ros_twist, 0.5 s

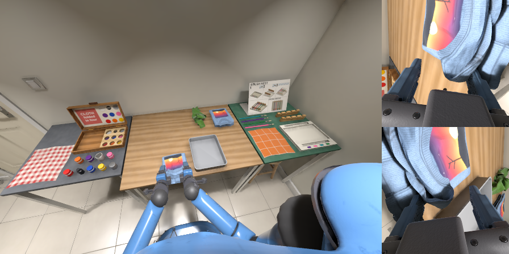R 458 -45 62, 78 3 -63, 63 -4 78, 75. L 458 91 63, 78 -3 -62, -62 -4 -78, 75. Base. Camera 108 -14 845, 67 -12 -74, -18 -98 0

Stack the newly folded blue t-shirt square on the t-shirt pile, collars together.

right_twist: {linear: {x: 0.013, y: 0.001, z: 0.001}, angular: {x: -0.01, y: 0.38, z: 0.02}}
right_gripper: {position: 0.080}
left_twist: {linear: {x: 0.014, y: -0.001, z: 0.000}, angular: {x: -0.01, y: 0.39, z: -0.02}}
left_gripper: {position: 0.080}
cmd_vel: {linear: {x: 0.000, y: 0.000}, angular: {z: 0.000}}
